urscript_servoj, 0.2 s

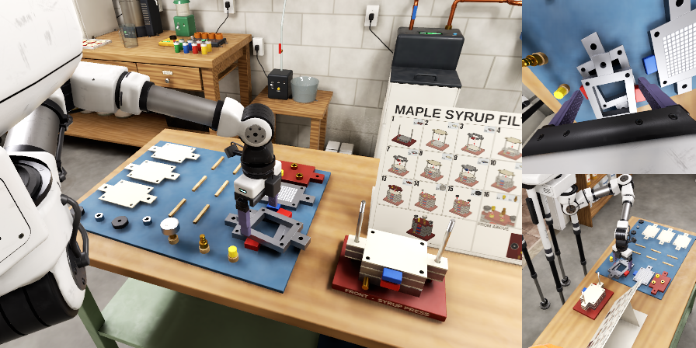R joints -46 105 101 120 82 74 -150, 654 -86 60, 1 1 -100, 98 -19 1, 100. Torso joints 653. Base. Camera 130 -317 567, 76 32 -57, 37 -93 -3
servoj([-0.8049, 1.8365, 1.7601, 2.0915, 1.4387, 1.2847, -2.6192])
rq_move(23)
set_torso([0.653])
set_base([0.000, 0.000, 0.0000])

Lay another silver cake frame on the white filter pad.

servoj([-0.7969, 1.8196, 1.7896, 2.0911, 1.4698, 1.2667, -2.6285])
